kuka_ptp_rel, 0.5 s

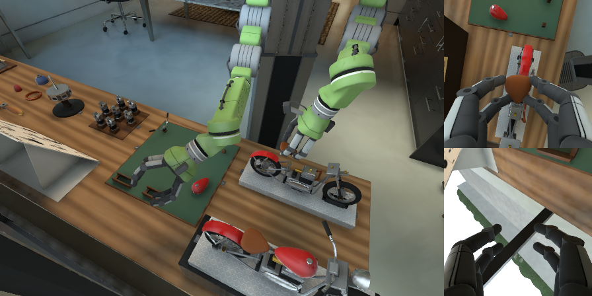R joints 13 18 37 35 107 66 85, 684 -517 183, 39 -79 -47, 34 60 -72, 52, tips 18 -34 147, 18 34 146, -18 34 146, -18 -34 147. L joints -27 23 56 26 58 -122 58, 552 -122 204, -5 -27 -96, -97 26 -3, 38, tips 18 26 146, 18 -27 146, -18 -18 145, -18 17 145. Torso joints 783. Base. Camera 989 -327 689, -66 1 -75, -1 100 2

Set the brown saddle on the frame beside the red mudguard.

R: PTP_REL {A1 4.31, A2 1.72, A3 5.78, A4 -4.75, A5 25.84, A6 22.86, A7 -10.51}
R: GRIP(52.7)
L: PTP_REL {A1 -2.86, A2 7.76, A3 -9.46, A4 -3.84, A5 -5.76, A6 -1.64, A7 -7.51}
L: GRIP(22.6)
L: SET_thumb({thumb_x 0.1, thumb_y 3.6, thumb_z 0.6})
L: SET_index({index_x 0.0, index_y -3.8, index_z 1.9})
L: SET_middle({middle_x 0.0, middle_y -4.4, middle_z 1.0})
L: SET_ring({ring_x 0.0, ring_y 4.4, ring_z 1.0})
